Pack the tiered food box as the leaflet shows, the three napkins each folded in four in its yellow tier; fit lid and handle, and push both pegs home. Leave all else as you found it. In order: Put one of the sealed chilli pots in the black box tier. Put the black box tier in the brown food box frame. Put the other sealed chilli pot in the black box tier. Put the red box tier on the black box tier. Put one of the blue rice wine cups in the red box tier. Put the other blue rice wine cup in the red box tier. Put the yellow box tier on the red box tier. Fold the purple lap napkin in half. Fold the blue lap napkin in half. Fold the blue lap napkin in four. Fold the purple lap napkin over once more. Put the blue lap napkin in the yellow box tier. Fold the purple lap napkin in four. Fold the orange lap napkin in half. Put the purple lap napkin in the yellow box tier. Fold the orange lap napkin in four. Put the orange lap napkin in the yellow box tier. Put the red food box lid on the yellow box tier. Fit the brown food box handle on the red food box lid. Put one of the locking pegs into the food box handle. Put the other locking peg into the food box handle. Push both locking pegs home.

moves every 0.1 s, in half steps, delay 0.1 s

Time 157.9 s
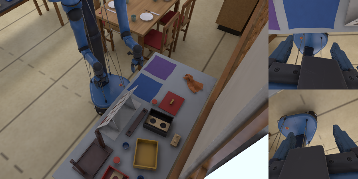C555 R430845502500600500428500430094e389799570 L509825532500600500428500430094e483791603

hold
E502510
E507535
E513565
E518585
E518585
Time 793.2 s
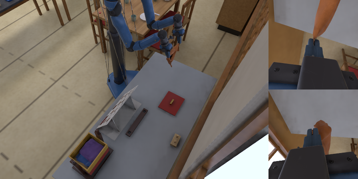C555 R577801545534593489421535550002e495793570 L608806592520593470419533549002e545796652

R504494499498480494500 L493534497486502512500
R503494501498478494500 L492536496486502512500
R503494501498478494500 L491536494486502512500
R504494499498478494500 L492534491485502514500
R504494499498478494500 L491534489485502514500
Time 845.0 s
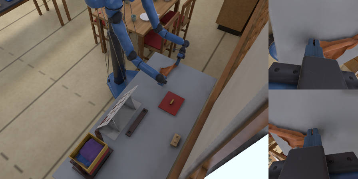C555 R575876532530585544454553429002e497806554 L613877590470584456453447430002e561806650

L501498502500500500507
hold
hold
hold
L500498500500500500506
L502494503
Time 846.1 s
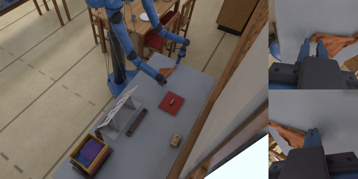C555 R575876532530585544454553429002e497806554 L615873592471584455453447430020e561807652

L507482510
L506482513502502499504
L502480511503504498500
L494476509502506496500
L481476503504510492500
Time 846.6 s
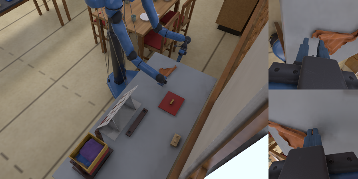C555 R575876532530585544454553429002e497806554 L616868595471586457451448430024e560807653

L466478496508514487503
L460480493509518485500
L460480493509518485500
L458480491509518485500
L458480491507518486500
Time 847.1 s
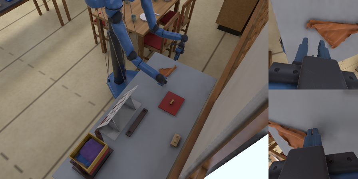C555 R575876532530585544454553429002e497806554 L607862594478592467435461435027e549811653

L460480493508518487500
L458482491510518486503
L456490488510520486500
L457498485508522487500
L457506485510522489500
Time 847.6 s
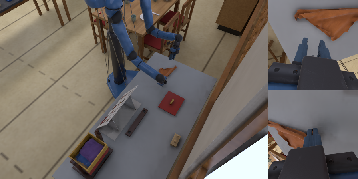C555 R575876532530585544454553429002e497806554 L596858592485596478421475444030e542813654

L457510485511522491500
L459512484511524491500
L460510483511522491500
L457510482511522491500
L459512484509522492500
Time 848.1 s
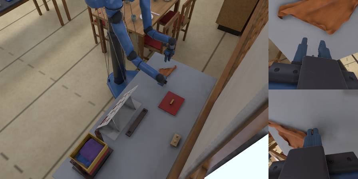C555 R575876532530585544454553429002e497806554 L583860588493599491408490463030e536813653

L461512485509520492500
L467508486509518492500
L473506489506514494500
L480504492504510495500
L489502498502506496500
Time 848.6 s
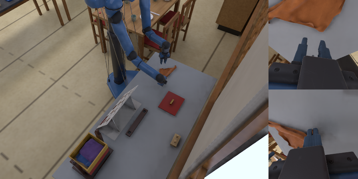C555 R575876532530585544454553429002e497806554 L574863584499600499402499479030e534814653

L497500499
L500500500
hold
hold
L496504498501506502500
L493508497499514503500
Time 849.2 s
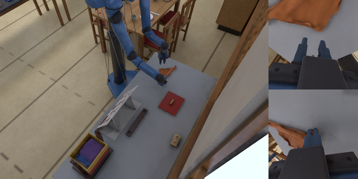C555 R575876532530585544454553429002e497806554 L573863584501600500402501481030e534814653

L488510496499520503500
L485512495499524503500
L484514494499528503500
L482518495501530504500
L482518495501532504500
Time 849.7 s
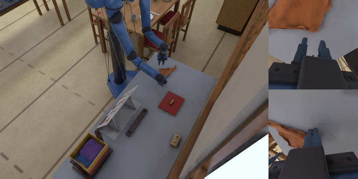C555 R575876532530585544454553429002e497806554 L570866582498600500400498500030e533814653

L482518495499532503500
L484522494499530503500
L485526495499528503500
L491526497501522502500
L496524501501514502500
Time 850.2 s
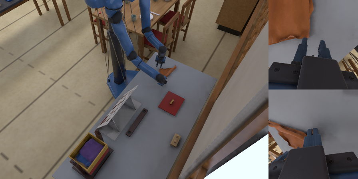C555 R575876532530585544454553429002e497806554 L565873581495600501405495529030e533814652

L500520500500508500500
L500518500500506500500
L500516500500506500500
L500514500
L500512500500502500500
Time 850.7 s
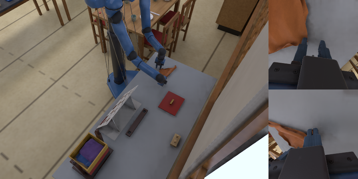C555 R575876532530585544454553429002e497806554 L565879581495600503408494538030e533813651

L500508500500504500500
L500504500
hold
hold
hold
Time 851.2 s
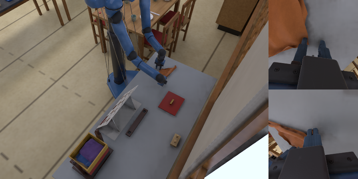C555 R575876532530585544454553429002e497806554 L565881581495600503409494540030e533813651

hold
L500502500
L500504500
L500504500
L498504501
L498504501
hold
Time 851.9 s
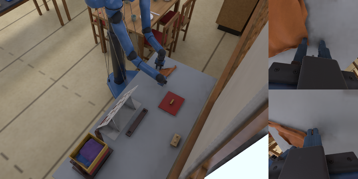C555 R575876532530585544454553429002e497806554 L565881581495600502409494540030e533813651

L498506501
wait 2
R501500497
R501498494
R502498492 L498504501
R501498490
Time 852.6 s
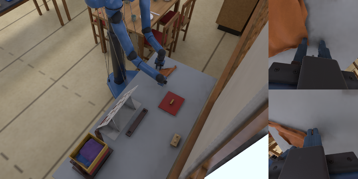C555 R575876532530585544454553429002e497806553 L565881581495600502409495540030e533813651

R500496488
R501496487
R501496487
R500496486
R500496486
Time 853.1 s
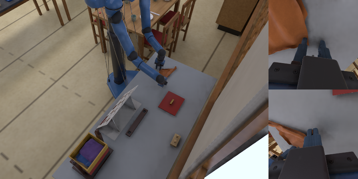C555 R575875528530585544454553429002e498805551 L565881581495600502409495540030e533813651

R501496487
R501496487
R501496487
R501496487
R500496488
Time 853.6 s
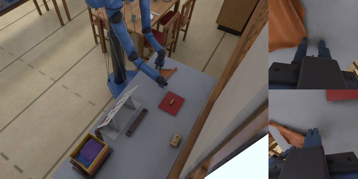C555 R575874525530585544454553429002e499803549 L565881581495600502409495540030e533813651

R501496490
R502496492
L499506503
hold
L499506506
hold
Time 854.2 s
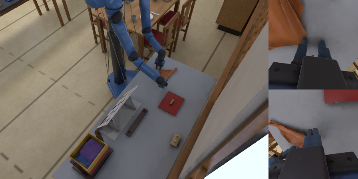C555 R576874523530585544454553429002e500802548 L565881580495600502409495540030e533813651

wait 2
L499504506
R500498500 L499502506
R499498503 L499500503
L499494503
R499500503 L498488501500498500503
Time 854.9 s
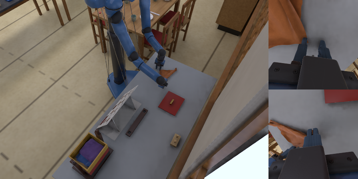C555 R576874524530585544454553429002e500803548 L565881581495600502409495540030e533813651

R499500506 L500486500500492500500
R499500506 L502486496499486498505
R499500506 L504488495499480496500
R499500506 L504490495499476496506
L504492492499474496500
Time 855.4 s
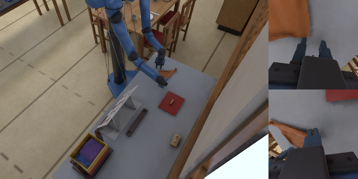C555 R575874525530585544454553429002e499803549 L565878580496600501405496531035e533813651

R499498503 L506492494501474497500
L506492494501474497500
R499500503 L506492494499474496503
L504494495499476496500
L504494495498480497500
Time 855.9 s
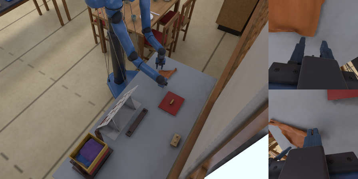C555 R575874525530585544454553429002e499804550 L567876578500600501400500504039e533813650

L504494495499484498500
L502496496501486497500
hold
hold
hold
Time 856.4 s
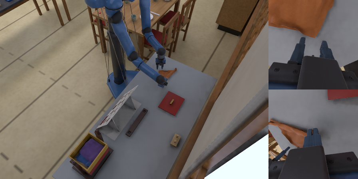C555 R575874525530585544454553429002e499804550 L567875577502600500400502492039e533813650

L499502498500504500500
L498504497500506500500
L497506495500510500500
L497508495500512500500
L496510493498514501500
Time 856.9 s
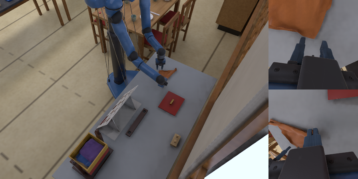C555 R575874525530585544454553429002e499804550 L567876576502600500400502498039e533813649

L495510492498516501500
L496510493500514500500
L499510496499510498500
L499510498
L498508501500502500500
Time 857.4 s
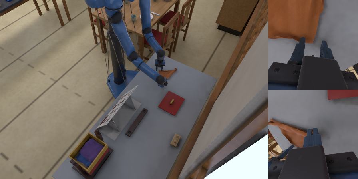C555 R575874525530585544454553429002e499804550 L566879575502600499400502509039e533813648

L500506500
L500506500
L500504500
L500502500
L500502500
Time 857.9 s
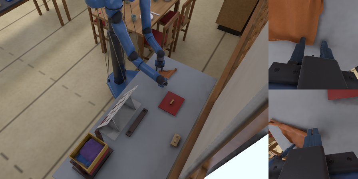C555 R575874525530585544454553429002e499804550 L566881575502600499401502510039e534813648

hold
hold
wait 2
L500502500
L500506500
L500506500
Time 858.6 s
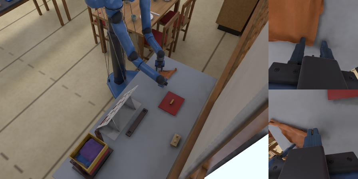C555 R575874525530585544454553429002e499804550 L566881575502600499400502510039e534813648

L500504500
L500506500
hold
hold
L501508502501500502497
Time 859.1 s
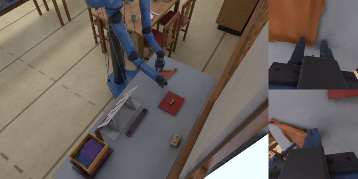C555 R575873526530585544454553429002e499804550 L566882575503600499401503510039e534813648

hold
L504506502501500502494
L504506502
L503506501501500502497
L504506502
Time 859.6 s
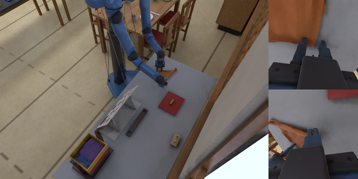C555 R575874526530585544454553429002e499804550 L567882574503600499400503510030e534813648

L504506502501500502497
L504506499
L503506501503500501497
L506506501
L504506502501500502496
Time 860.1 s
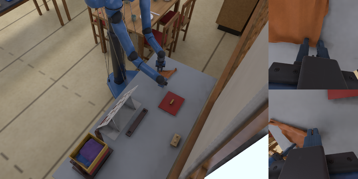C555 R575873526530585544454553429002e499804550 L568882574503600500401503510023e534812647

L504506502
L504506502500500500497
hold
L504506502501500502496
L506508501
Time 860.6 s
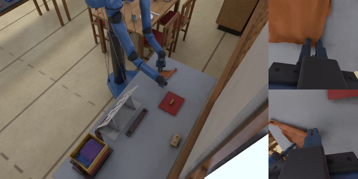C555 R575873526530585544454553429002e499804550 L569882574502600499400503510012e535812647

L504506502503500501494
L504506502503500501494
L503506501500500500495
L504508502500500500500
L504506502
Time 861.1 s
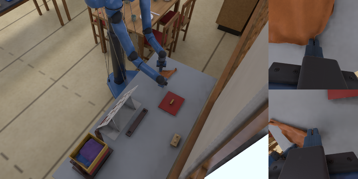C555 R575874526530585544454553429002e499804550 L570882574503600499401503510002e535812646

hold
hold
hold
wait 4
R500496500 L501502502
R500482500e500482500 L501488502e502482499
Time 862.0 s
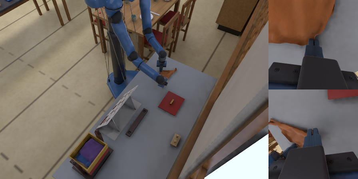C555 R575873526530585544454553429002e499804550 L571882574502600499401503510002e535812646

R500466500e502462499 L500470500e502464499
R500456500e502454499 L500456500e500456500
R498454501e500458500 L498454501e500458500
R498460501e502458499 L498460501e500458500
R500476500e503468498 L500474500e502468499
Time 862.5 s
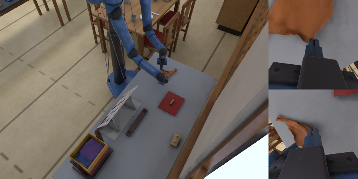C555 R575863525530585544454553429002e499795550 L571872574502600500401502510002e535804646

hold
R500500500 L500500500
hold
hold
hold
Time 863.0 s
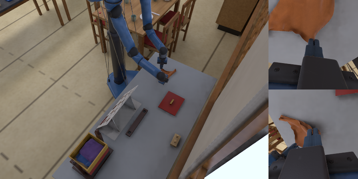C555 R575861525530585544454553429002e499791550 L571870574502600500401502510002e535800646

R499492503501504502500 L502492503
R499486506501510502500 L507486507499502498500
R500484507499516503500 L511480510498506497500
R499480510499520503500 L514476510498506497500
R499474513502522503500 L516470513497506495500
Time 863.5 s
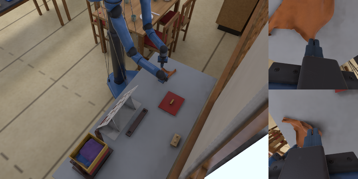C555 R575858527532585541446552434002e496793552 L573867576504600498401504512002e535800648

R499472513502524503500 L517468515497508495500
R500472512501526504500 L519468514497508495500
R500474512501526504500 L519466511497506495500
R500472512502526503500 L519466511498506494500
R499472513502526503500 L518468512498508494500
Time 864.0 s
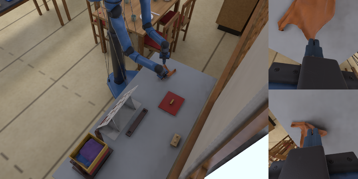C555 R575851530538586533430550449002e490797558 L578858579508600494402509519002e534801652

R499474513502526503500 L518468512497508495500
R500472512501526502500 L519466511497508495500
R500472512501526504500 L519466511497508495500
R500472512501526504500 L519466511497508495500
R498474511502526503500 L518466510499508496500
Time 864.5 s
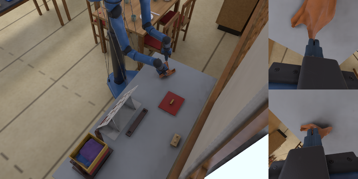C555 R575842533543588523417548471002e485800565 L584847583513599490405515526002e533802655

R499474513502526503500 L518466510498508494500
R500472512501526504500 L518466510497508495500
R500472512501524504500 L518468510497508495500
R499472513501524504500 L519466507497508495500
R498472511502526503500 L519464507497508495500
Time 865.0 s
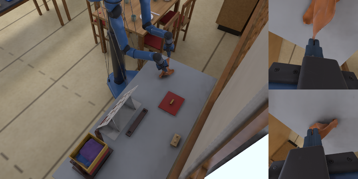C555 R575835537544589513411545493002e482801568 L589838585516598486408520533002e534802656

R500474512502526503500 L519464507497506495500
R500474512501526504500 L519466507497506495500
R499472513501526504500 L519466507498508494500
R499472510502526503500 L519466507498508494500
R499472510502526503500 L518464505497508495500
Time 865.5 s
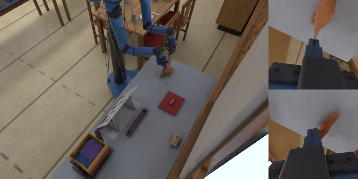C555 R575828540543590504410542514002e482801570 L594829587520597483411525538002e535801655

R500472512501526504500 L519464504497508495500
R500472512501526504500 L519464504497508495500
R500472512501526504500 L519464504496508493500
R499472513501526504500 L518464505497508495500
R499472513501524504500 L517464503497508495500
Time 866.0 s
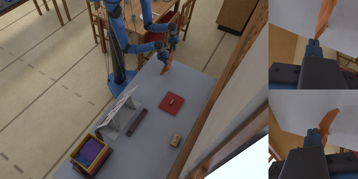C555 R575820543539592494415538537002e484800571 L599819588523595478416531544002e538801654

R499476510502522503500 L516466502497508495500
R500478507501522502500 L514470503498508494500
R500482507501518502500 L511478502499506496500
R499486506499512503500 L510484501499504498500
R499492506501506502500 L504490499
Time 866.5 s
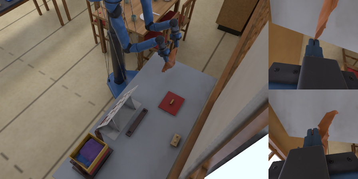C555 R575814545535593488423536553002e487800572 L603812589525593474420535549002e541800652

R499498503500502500500 L500496500499500498500
hold
hold
hold
hold
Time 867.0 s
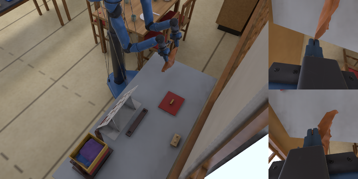C555 R575814546534593487424536554002e488800572 L603811588526593474420536549002e541800652

hold
hold
hold
hold
L500498500
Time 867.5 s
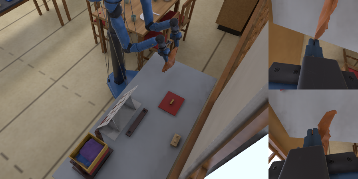C555 R575814546534593487424536554002e488800572 L603811588526593474420536549002e541800652

hold
hold
hold
hold
hold
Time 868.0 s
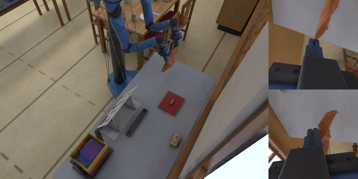C555 R575814546534593487424536554002e488800572 L603811588526593474420536549002e541800651

hold
hold
hold
hold
hold
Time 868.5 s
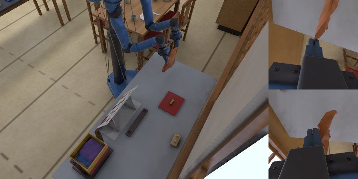C555 R575814546534593487424536554002e488800572 L603811588526593474420536549002e541800652

R502498499 L500500500
R505500497 L505500497
R510500493 L510500493
R515500490 L516500492
R518502488 L521502489
R522502486 L523502485
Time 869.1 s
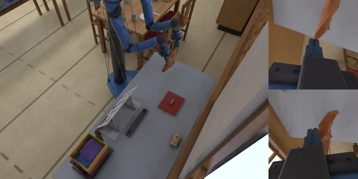C555 R577814544534593487424536554002e490799571 L605811587526593474420536549002e543799650

R523502485 L525502484499500498500
R523502485499500498500 L526502485
R525500484 L526500485
R525500484 L525500486
R523502485 L526500485
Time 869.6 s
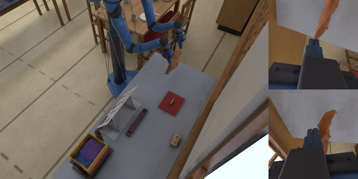C555 R583815540535593487424536554002e495797569 L612812583526593473420536549002e547797646

R523502485 L526504485
R523506485 L525508486
R519514490501500502500 L517516489502502503500
R512520492503500505500 L510522493504502507500
R507524496504500507500 L505526497504500507500
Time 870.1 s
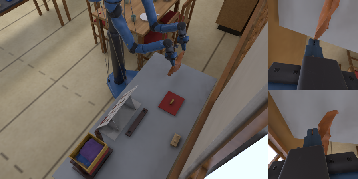C555 R590817536534593488423535554002e501794566 L619814579524594474420534550002e553795642

R503528498505500508500 L500528500504500507500
R497528502504500507500 L493528504504502507500
R492526505504500507500 L488526508504502507500
R487526509504500507500 L483526511504500507500
R485524510503500505500 L482524512503500505500
